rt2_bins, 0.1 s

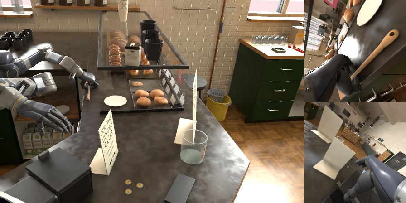R 457 -471 201, 36 -11 -93, 88 -29 38, 96, tips 15 -12 123, 21 106 124, 4 106 125, -13 107 122, -28 104 102. L 533 262 -2, 0 36 -93, -100 0 0, 15, tips 17 -26 107, 17 -67 107, 6 -44 74, -10 -40 66, -22 -39 59. Camera 645 -1258 750, 17 86 -49, 98 -17 5

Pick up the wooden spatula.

0 128 128 128 128 128 128 0 128 128 128 128 128 128 128 128 128 128 128 128 128 128 128 128 128 128 128 128 128 236 128 128 128 128 128 128 128 128 128 128 128 128 128 128 128
